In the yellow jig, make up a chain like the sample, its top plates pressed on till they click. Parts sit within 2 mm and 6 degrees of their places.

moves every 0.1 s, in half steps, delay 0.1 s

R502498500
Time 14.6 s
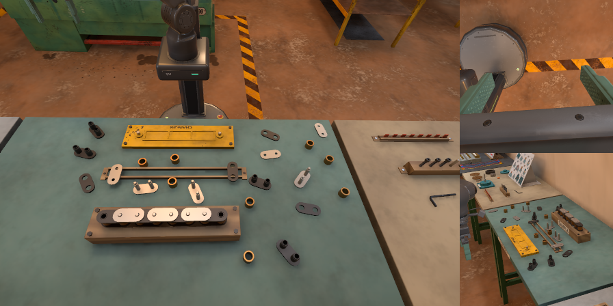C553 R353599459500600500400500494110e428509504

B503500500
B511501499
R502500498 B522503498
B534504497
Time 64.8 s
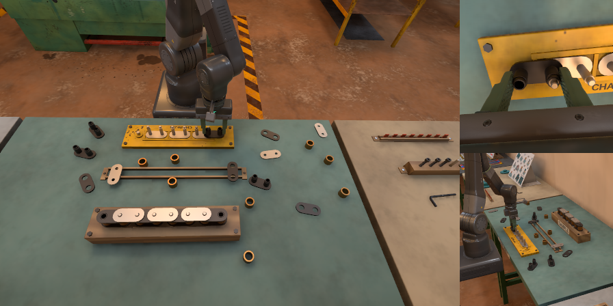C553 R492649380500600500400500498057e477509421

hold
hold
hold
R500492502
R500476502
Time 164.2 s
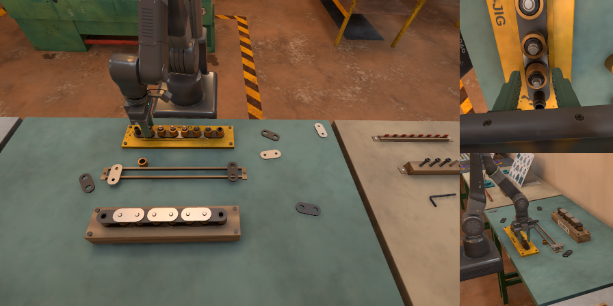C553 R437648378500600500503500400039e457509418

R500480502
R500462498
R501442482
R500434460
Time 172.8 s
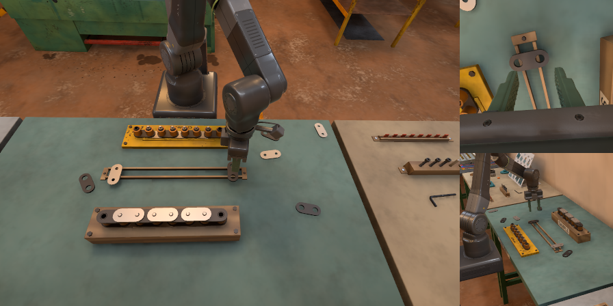C553 R512636338500600501490501401046e485516404

R601502453498504500500
R601502453500504498500
R601502453500506498500
R600502455
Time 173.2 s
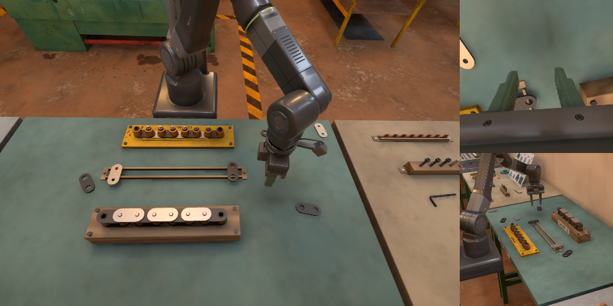C553 R535636327499600501487501401046e497524395

R600500455498504498500
R596502455498504498500
R590510458498504500500
R568520468500504500500
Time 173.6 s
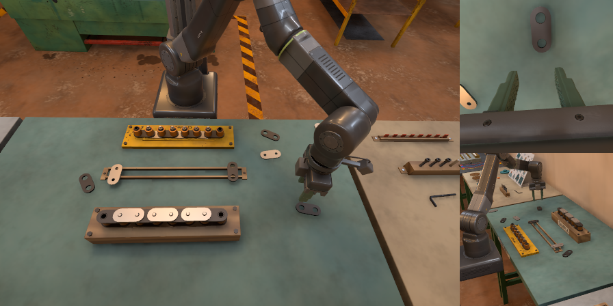C553 R557637317499600500483500401046e510535388

R537530484
R513526494
R502512500498500498500
hold
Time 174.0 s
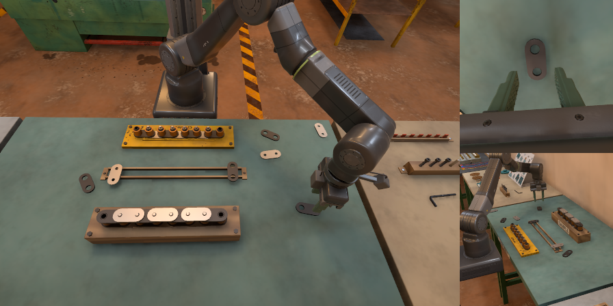C553 R564643313499600501482500402046e518544383

hold
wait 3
R495498503
hold
hold
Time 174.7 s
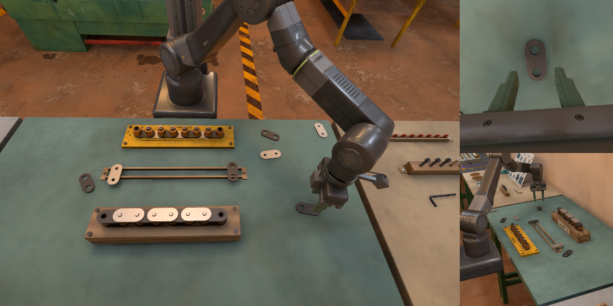C553 R564643314500600500482500402046e517543383

hold
R498510502
R498526502
R498544502
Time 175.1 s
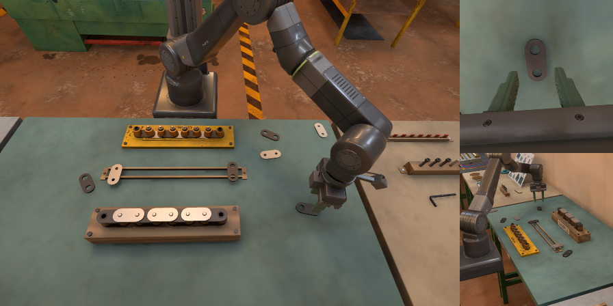C553 R564645314500600500482500402046e518544383

R498554502
R497546504
R497530504
R498516502
